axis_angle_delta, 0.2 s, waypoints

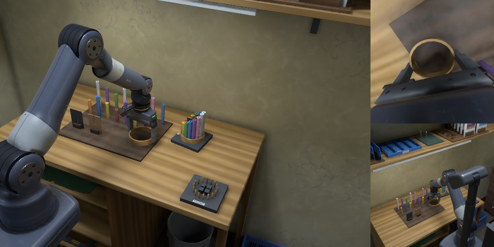R 569 -91 42, 0 0 -100, 16 99 0, 103. Base. Camera -399 -630 831, 78 29 -55, 38 -93 5

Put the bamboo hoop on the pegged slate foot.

position: -4.1 -8.0 1.3; rotation: 0.69 -0.43 -0.59 0.1; gripper: 10.1
base: 0.0 0.0 0.0
